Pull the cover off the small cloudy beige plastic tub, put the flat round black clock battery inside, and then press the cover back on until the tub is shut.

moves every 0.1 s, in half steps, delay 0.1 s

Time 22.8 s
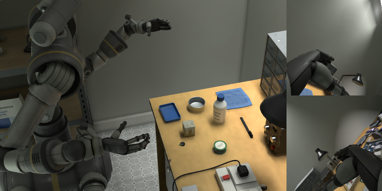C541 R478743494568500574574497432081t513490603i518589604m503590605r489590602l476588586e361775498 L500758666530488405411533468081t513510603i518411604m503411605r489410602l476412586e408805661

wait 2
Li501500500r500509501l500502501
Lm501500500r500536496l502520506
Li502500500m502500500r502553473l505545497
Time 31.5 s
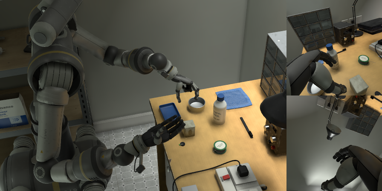C541 R509736487549416475577528557064t513501605i518578606m503578605r490578602l476579590e397792497 L527800590510589455401503483058t513496605i520425605m505425605r492466555l482468550e445786658

R566538516580464519500 L492530482518500506500
R566540524578464521500 L494518488512500504500
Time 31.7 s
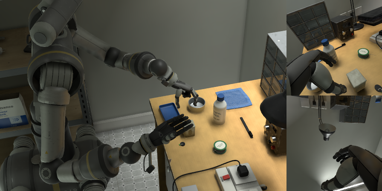C541 R517740487558429459567513573064t513501605i518578606m503578605r490578602l476579590e402792496 L526805587507593465402501482058t513496605i520425605m505425605r492466555l482468550e446786654

R564544530578466523500 L496510494
R564546536578466525500
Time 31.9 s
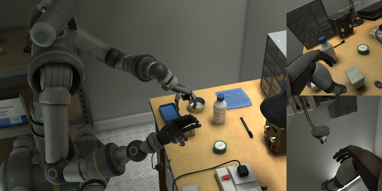C541 R524745490568447450557494582064t513501605i518578606m503578605r490578602l476579590e406792495 L525807586505595469402500482058t513496605i520425605m505425605r492466555l482468550e447786653

R562550544576464529500
R560552548576466531500
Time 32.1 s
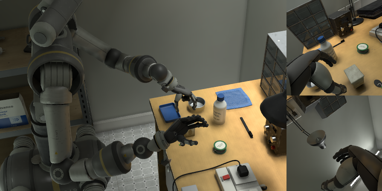C541 R531750493578469446547475584064t513501605i518578606m503578605r490578602l476579590e411792495 L525808586505595470402500482058t513496605i520425605m505425605r492466555l482468550e447786652

R554554554576468535500
R550556562576468537500
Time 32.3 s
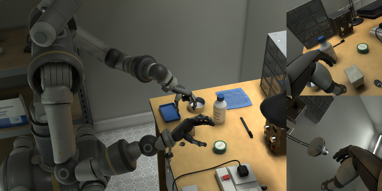C541 R538756498587492452541456580064t513501605i518578606m503578605r490578602l476579590e416791494 L525808586505595470402500482058t513496605i520425605m505425605r492466555l482468550e447786652

R542554566574470541500
R536554568572472543500
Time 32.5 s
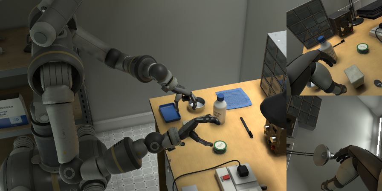C541 R544763505592516463539440570064t513501605i518578606m503578605r490578602l476579590e420789493 L525808586505595470402500482058t513496605i520425605m505425605r492466555l482468550e447786652

R527554572570474544500e540484494
R521552574568474548500e540484494
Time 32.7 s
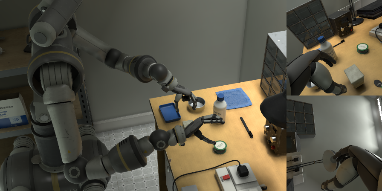C541 R548770513590538480542429557064t513501605i518578606m503578605r490578602l476579590e425788492 L525808586505595470402500482058t513496605i520425605m505425605r492466555l482468550e447786652

R513548572566476550500e538482494
R508544568562480550500
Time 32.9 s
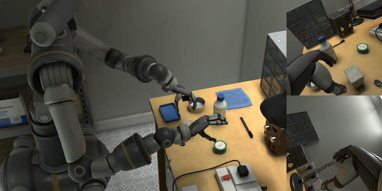C541 R550776522583556500550425542064t513501605i518578606m503578605r490578602l476579590e429786492 L525808586505595470402500482058t513496605i520425605m505425605r492466555l482468550e447786652

R500538570560482552500
R494534570558482554500 L500500500
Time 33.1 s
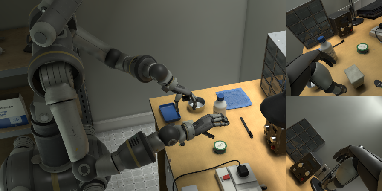C541 R551781530571568521562427529064t513501605i518578606m503578605r490578602l476579590e433785492 L525807586505595470402500482058t513496605i520425605m505425605r492466555l482468550e447786652

R486532570558482558500
R478534570556480562500
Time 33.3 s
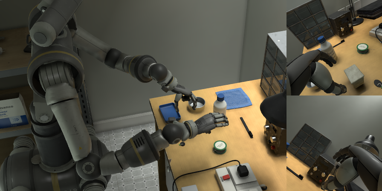C541 R549785538554574540574435519064t513501605i518578606m503578605r490578602l476579590e436784492 L525808586505595470402500482058t513496605i520425605m505425605r492466555l482468550e447786652

R468542570554480566500
R460550566550480568500
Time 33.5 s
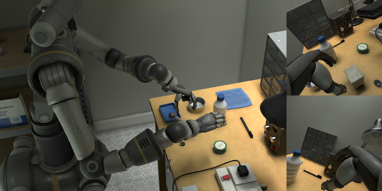C541 R546789546534573559586450512064t513501605i518578606m503578605r490578602l476579590e439784494 L525807586505595470402500482058t513496605i520425605m505425605r492466555l482468550e447786652

R454564554542482564500
R452574538534484556500
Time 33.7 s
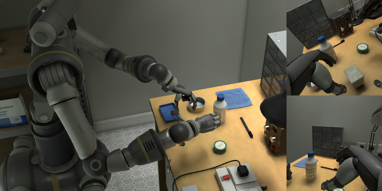C541 R542794554511567574595471512064t513501605i518578606m503578605r490578602l476579590e441785496 L525807586505595470402500482058t513496605i520425605m505425605r492466555l482468550e447786652

R458584518518490538500
R468586502504494520500
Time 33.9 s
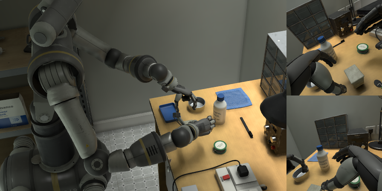C541 R536801558493557582598490515064t513501605i518578606m503578605r490578602l476579590e441787499 L525807586505595470402500482058t513496605i520425605m505425605r492466555l482468550e447786652

R480570494498498508500
R488546494498498504500
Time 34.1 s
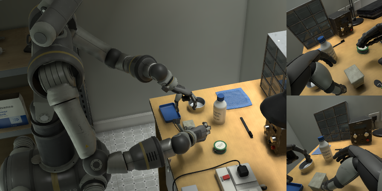C541 R532810559487554583599498517064t513501605i518578606m503578605r490578602l476579590e439789500 L525807586505595470402500482058t513496605i520425605m505425605r492466555l482468550e447786652

R494522496
R498508498
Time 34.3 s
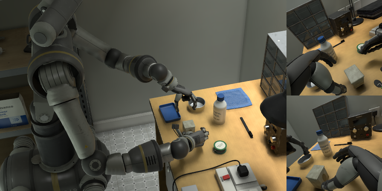C541 R531816558485554583598500518064t513501605i518578606m503578605r490578602l476579590e438790501 L525807586505595470402500482058t513496605i520425605m505425605r492466555l482468550e447786652

hold
R500500500
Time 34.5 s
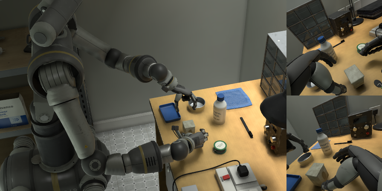C541 R530817558485554583598500518064t513501605i518578606m503578605r490578602l476579590e438790501 L525807586505595470402500482058t513496605i520425605m505425605r492466555l482468550e447786652

R500500502
R500504506 L502504494504500502500
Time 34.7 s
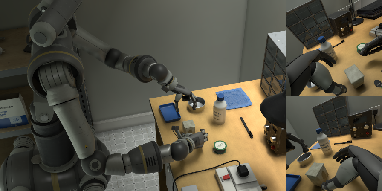C541 R530817558485554583598500518064t513501605i518578606m503578605r490578602l476579590e438790501 L525807586505595470402500482058t513496605i520425605m505425605r492466555l482468550e447786652

R500508512 L504510486510500502500
R500516522 L506516474518500504500
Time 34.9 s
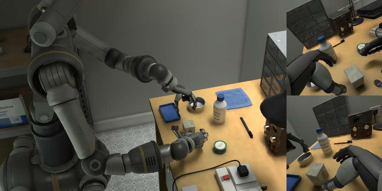C541 R530817559485555582598500518064t513501605i518578606m503578605r490578602l476579590e438790502 L525808586505595470402499482058t513496605i520425605m505425605r492466555l482468550e447785652

R500522530 L508522466524498504500e530472458
R498526536 L510526460528498504500e538460454
